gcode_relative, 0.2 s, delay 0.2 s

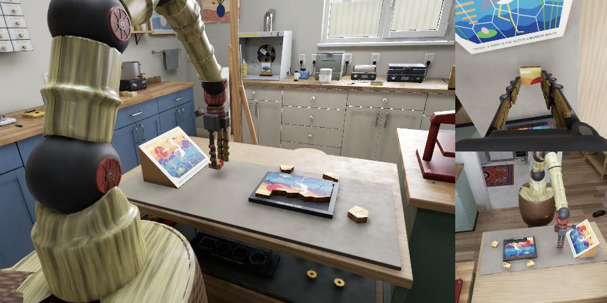R 646 -120 930, 1 0 -100, 89 -45 1, 46. Base. Camera -326 -277 1359, 92 11 -38, 11 -99 -3

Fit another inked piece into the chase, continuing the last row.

G91 G1 X-36.0 Y-44.6 Z0.5 A0.0 B0.1 C20.2 S37.4
